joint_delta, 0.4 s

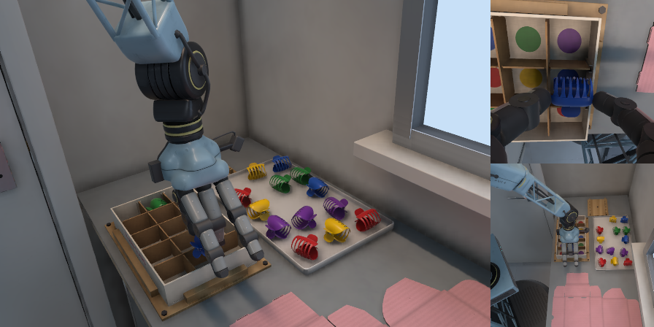R joints 2 20 2 131 -9 32 127, 525 -19 95, -4 -7 -100, -49 -87 8, 44, tips 0 -35 176, 30 122 160, 0 32 178, -30 120 161. Torso joints 459. Base. Camera 47 -392 527, 77 45 -46, 47 -88 -8

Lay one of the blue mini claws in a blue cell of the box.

R490525491503493473512497t500501500i500500500m500498500r500500500 B500500500
